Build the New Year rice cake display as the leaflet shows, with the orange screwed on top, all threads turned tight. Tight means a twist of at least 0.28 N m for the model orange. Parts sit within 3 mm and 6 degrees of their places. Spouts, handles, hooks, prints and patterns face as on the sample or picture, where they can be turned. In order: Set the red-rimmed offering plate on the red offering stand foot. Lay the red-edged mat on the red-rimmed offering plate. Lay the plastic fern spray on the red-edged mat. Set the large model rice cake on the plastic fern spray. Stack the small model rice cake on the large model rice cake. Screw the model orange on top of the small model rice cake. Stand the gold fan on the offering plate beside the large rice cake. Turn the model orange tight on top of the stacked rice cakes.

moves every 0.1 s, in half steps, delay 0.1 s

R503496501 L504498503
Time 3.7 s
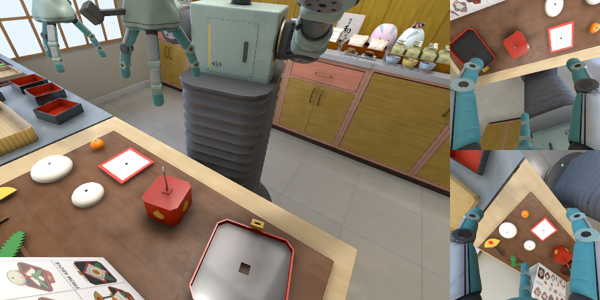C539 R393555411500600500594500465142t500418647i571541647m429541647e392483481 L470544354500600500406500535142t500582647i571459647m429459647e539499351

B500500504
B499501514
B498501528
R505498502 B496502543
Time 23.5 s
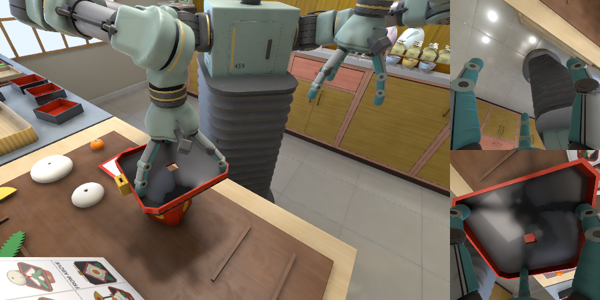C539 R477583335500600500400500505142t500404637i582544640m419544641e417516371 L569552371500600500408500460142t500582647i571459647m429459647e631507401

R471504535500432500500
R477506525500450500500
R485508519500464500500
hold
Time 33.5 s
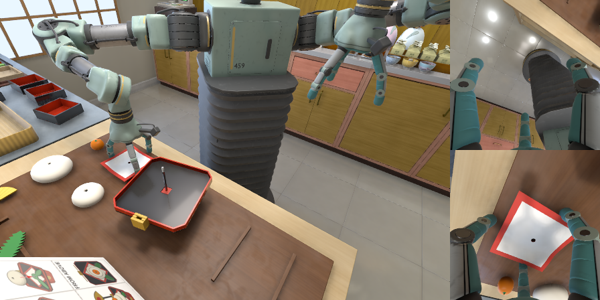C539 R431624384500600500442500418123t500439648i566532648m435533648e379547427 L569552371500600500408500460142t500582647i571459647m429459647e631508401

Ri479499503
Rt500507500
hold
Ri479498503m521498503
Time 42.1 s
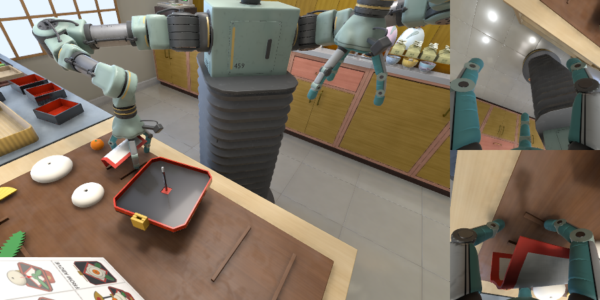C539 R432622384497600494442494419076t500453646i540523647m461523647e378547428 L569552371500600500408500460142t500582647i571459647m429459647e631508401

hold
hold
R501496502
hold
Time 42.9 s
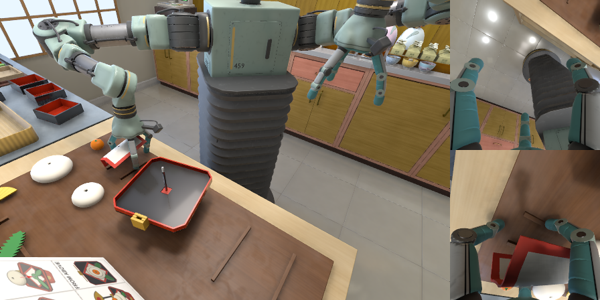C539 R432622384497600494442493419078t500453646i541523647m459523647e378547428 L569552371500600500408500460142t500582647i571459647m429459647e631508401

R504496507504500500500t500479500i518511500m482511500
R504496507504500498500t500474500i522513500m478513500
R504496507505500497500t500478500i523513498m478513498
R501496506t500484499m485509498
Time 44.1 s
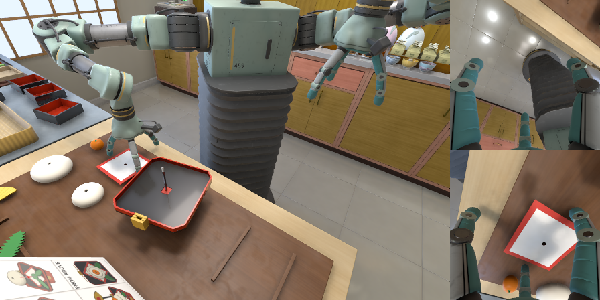C539 R432623386501600501442501418142t500415645i574543645m426543645e378547428 L569552371500600500408500460142t500582647i571459647m429459647e631508401

R503500505
hold
R504498507
hold
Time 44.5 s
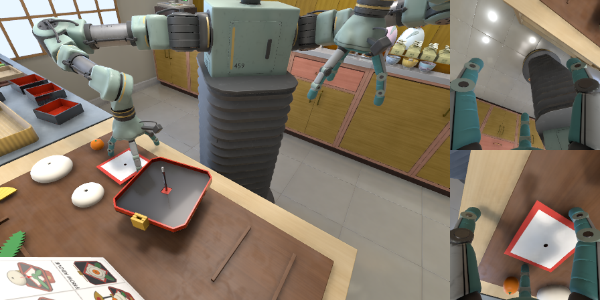C539 R433623387501600502442502418142t500415645i574543645m426543645e378547428 L569552371500600500408500460142t500582647i571459647m429459647e631508401

R504498507
R503496505
R503496505
R503496505
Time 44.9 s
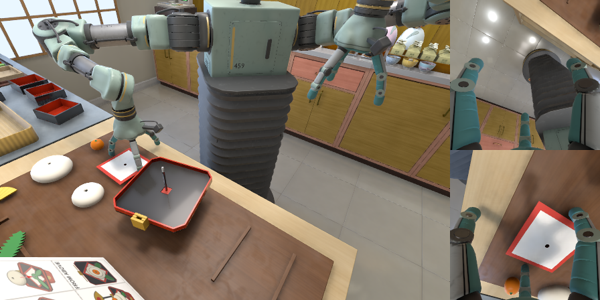C539 R433623387501600502442502418142t500415645i574543645m426543645e378547428 L569552371500600500408500460142t500582647i571459647m429459647e631508401

hold
hold
hold
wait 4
R501484502500502500500t500502501i498499501m502499501
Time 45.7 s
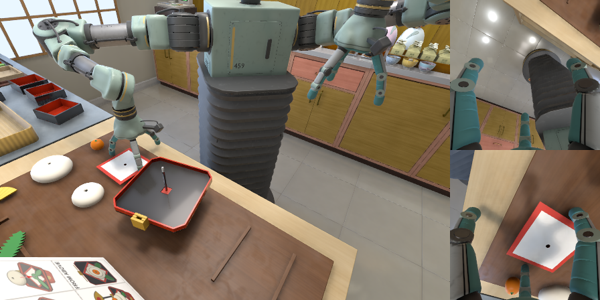C539 R433623388501600502442502418142t500415645i574543645m426543645e378547428 L569552371500600500408500460142t500582647i571459647m429459647e631508401

R502470499500508500500
R502468495498526501500t500502501
R501476488499546503500
R499488480499568503500
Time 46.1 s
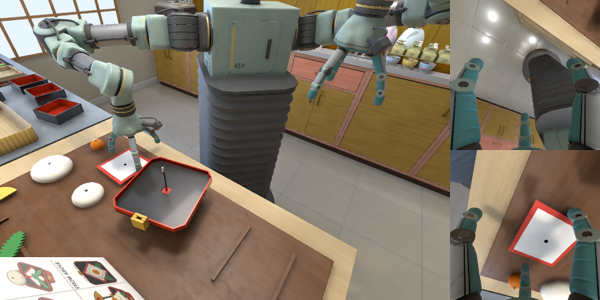C539 R433620387501600501436502423142t500417646i572542646m428542646e378547429 L569552371500600500408500460142t500582647i571459647m429459647e631508401

R498494474501584502500
R499496471498594501500
R499498471498598501500
R499498471498600501500
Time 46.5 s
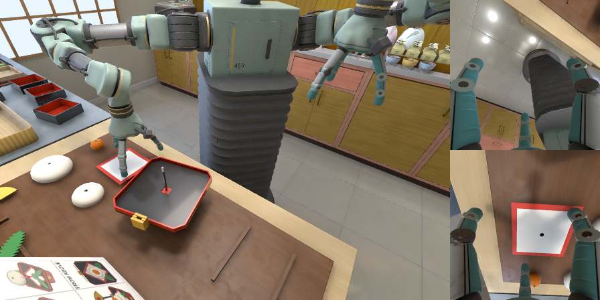C539 R433619383500600501409501459142t500417646i572542646m428542646e379546426 L569552371500600500408500460142t500582647i571459647m429459647e631508401

R497498472498600501500
R497498472498598501500
R500498473498596501500
R499500476498586501500
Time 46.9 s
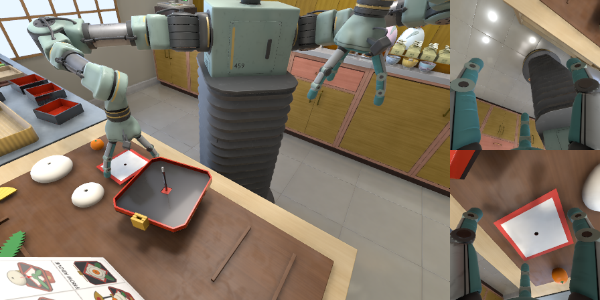C539 R432619378500600500401500513142t500417646i572542646m428542646e379545423 L569552371500600500408500460142t500582647i571459647m429459647e631508401

R501498479498574501500
R499498485500556500500
R502496490500540500500
R500498496500524500500
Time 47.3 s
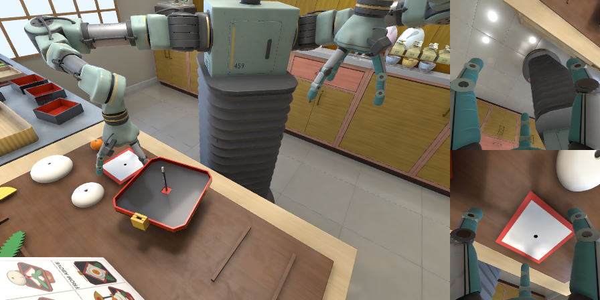C539 R432620374500600500414500551142t500417646i572542646m428542646e380545419 L569552371500600500408500460142t500582647i571459647m429459647e631508401

hold
hold
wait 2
R501504502
R501514502
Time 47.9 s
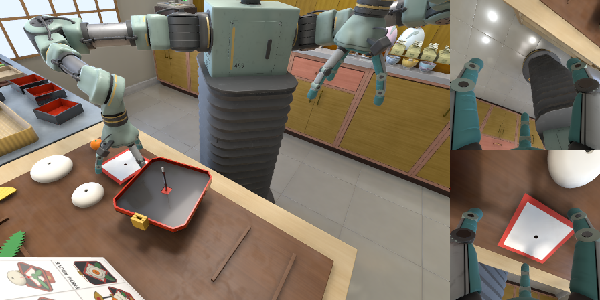C539 R432620374500600500418500558142t500417646i572542646m428542646e380544419 L569552371500600500408500460142t500582647i571459647m429459647e631508401

R499520503
R499522503
hold
hold
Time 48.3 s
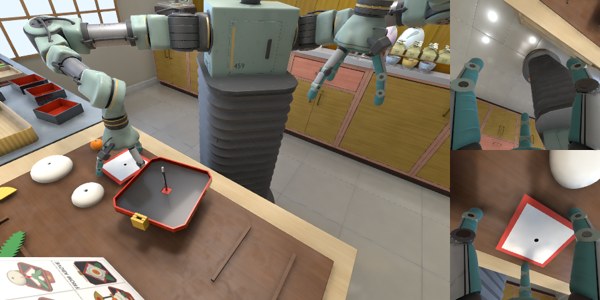C539 R431623374500600500418500558142t500417646i572542646m428542646e380544418 L569552371500600500408500460142t500582647i571459647m429459647e631508401

R502500504
hold
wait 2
Rt500509501i492495501m507496501
Rt500512501i489494501m510494501
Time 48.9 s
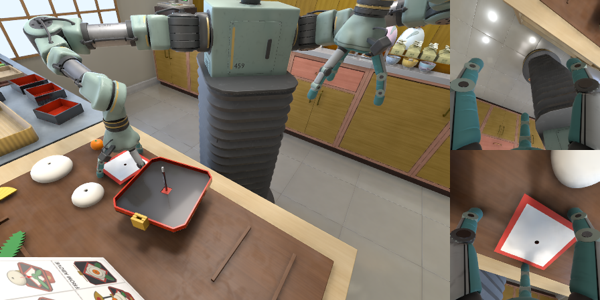C539 R431624374500600500418500558142t500417646i572542646m428542646e380544418 L569552371500600500408500460142t500582647i571459647m429459647e631508401

Rt500510500i490494500m511494500
Rt500508500i502502500m499501500
Rt500506500
Rt500506500
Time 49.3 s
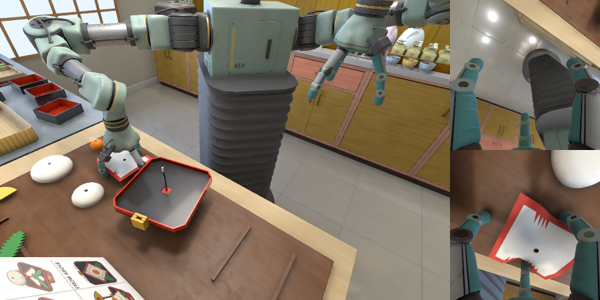C539 R431624374500600500418500558127t500430647i562536647m438536647e380544418 L569552371500600500408500460142t500582647i571459647m429459647e631508401

Rt500506500m498501500
Rt500506500
Rt500506500
Rt500503500
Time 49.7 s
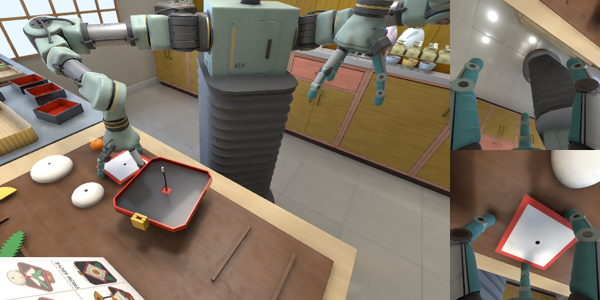C539 R431624374500600500418500558131t500438647i569540647m432540647e380544418 L569552371500600500408500460142t500582647i571459647m429459647e631508401

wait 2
Rt500501500
hold
Rt500492500i496498501m504498501
Rt500497501i490494503m510494503
Rt500498500i497498500m503498500
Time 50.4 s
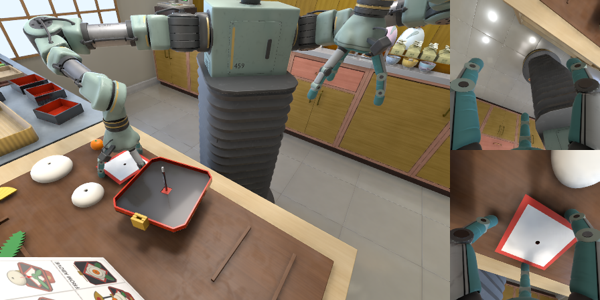C539 R431624374500600500418500558129t500440647i568539647m432539647e380544418 L569552371500600500408500460142t500582647i571459647m429459647e631508401

Rt500505499i502502499m499501499
hold
hold
Rt500502500i501501500
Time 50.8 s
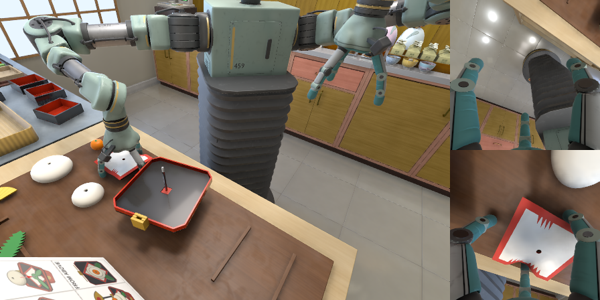C539 R431624374500600500418500558127t500440647i567539647m434538647e380544418 L569552371500600500408500460142t500582647i571459647m429459647e631508401

Rt500503500m499501500
hold
hold
hold
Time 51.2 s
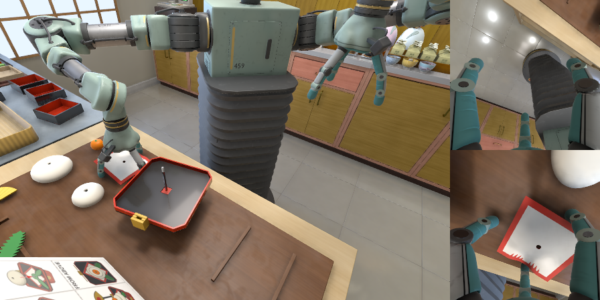C539 R431624374500600500418500558127t500443647i569540647m432539646e380544418 L569552371500600500408500460142t500582647i571459647m429459647e631508401

hold
hold
Rt500490500i497498501m504498501
Rt500496501i489494503m512493503
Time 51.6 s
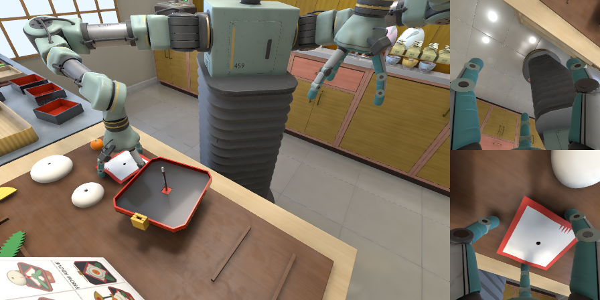C539 R431624374500600500418500558127t500444646i569540647m431539646e380544418 L569552371500600500408500460142t500582647i571459647m429459647e631508401

Rt500497500i494496500m507496500
Rt500505500i502501500m499501500
Ri504503499
hold
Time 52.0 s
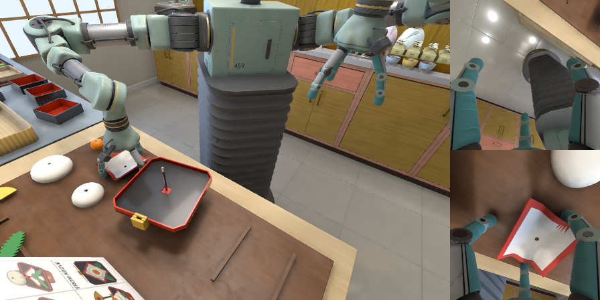C539 R431624374500600500418500558123t500440647i565537647m435536647e380544418 L569552371500600500408500460142t500582647i571459647m429459647e631508401

hold
Rt500501500
Rt500501500
hold
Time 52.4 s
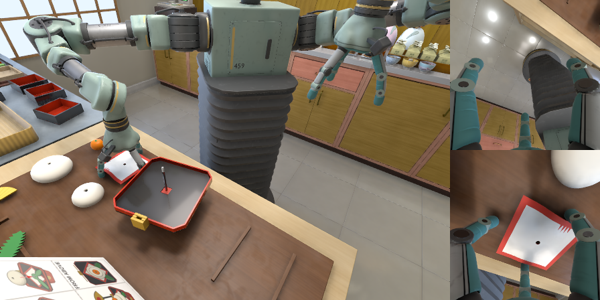C539 R431624374500600500418500558126t500444647i569539647m432539647e380544418 L569552371500600500408500460142t500582647i571459647m429459647e631508401

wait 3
Rt500492501i495497502m505497502
Rt500498501i487493504m513493504
Rt500505501i480489505m520489504
Rt500509500i481490504m519490503
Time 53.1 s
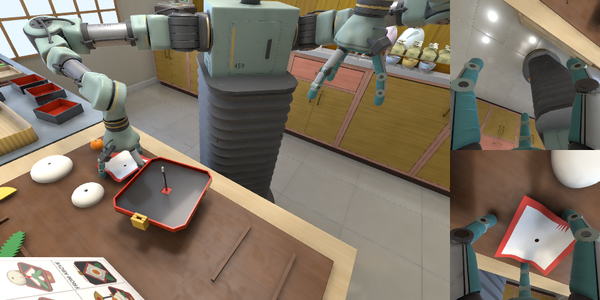C539 R431624374500600500418500558122t500440648i564536648m436535648e380544418 L569552371500600500408500460142t500582647i571459647m429459647e631508401

hold
Rt500504500i489494501m511495501
Rt500503500i491495500m509496500
Rt500504499i491495499m509495499
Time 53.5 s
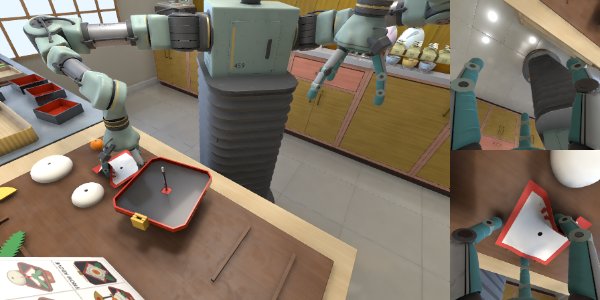C539 R431623374499600500418499558097t500448648i552530651m449529650e380544418 L569552371500600500408500460142t500582647i571459647m429459647e631508401

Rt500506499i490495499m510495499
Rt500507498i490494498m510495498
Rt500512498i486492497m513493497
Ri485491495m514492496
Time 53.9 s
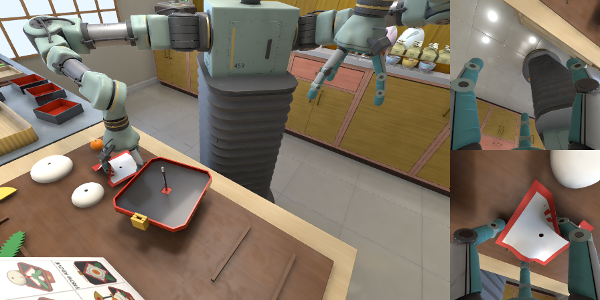C539 R431623374499600500418499558079t500455646i543525649m459524649e381544418 L569552371500600500408500460142t500582647i571459647m429459647e631508401

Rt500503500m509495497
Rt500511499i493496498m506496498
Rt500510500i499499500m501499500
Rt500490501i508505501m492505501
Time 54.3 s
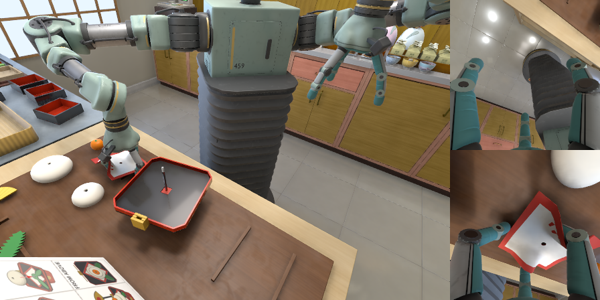C539 R431624374500600500418500558053t500466645i530518645m470518645e380544418 L569552371500600500408500460142t500582647i571459647m429459647e631508401

Rt500504501i502501501m499500501
Rt500499501i509505501m492504501
Rt500493500i504502501
Rt500482499i509505500m490506500
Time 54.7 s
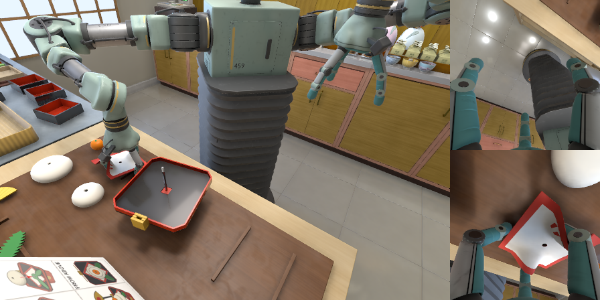C539 R431624374500600500418500558063t500466647i537521647m464521647e380544418 L569552371500600500408500460142t500582647i571459647m429459647e631508401

Rt500485500i507504500m492504500
Rt500492500
hold
hold
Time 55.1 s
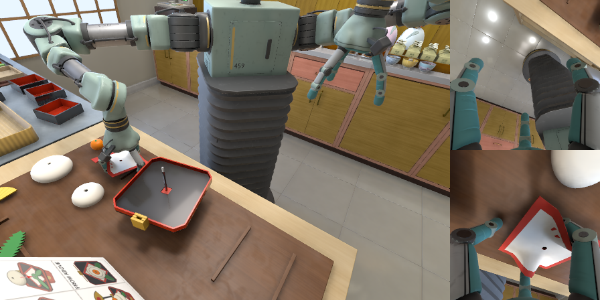C539 R431624374500600500418500558086t500449647i544525647m456525647e380544418 L569552371500600500408500460142t500582647i571459647m429459647e631508401

hold
hold
R501484502
R501472502
R501458502
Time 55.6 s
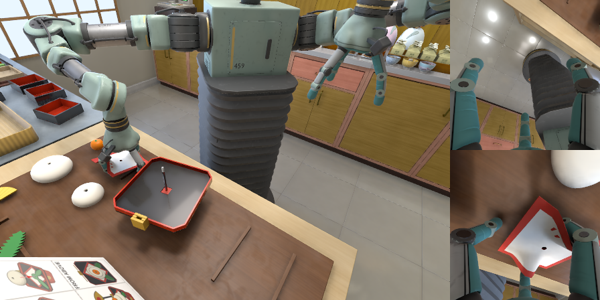C539 R431624374500600500418500558087t500449647i545526647m455525647e380544418 L569552371500600500408500460142t500582647i571459647m429459647e631508401

R502454504
R502454504
R502458504
hold
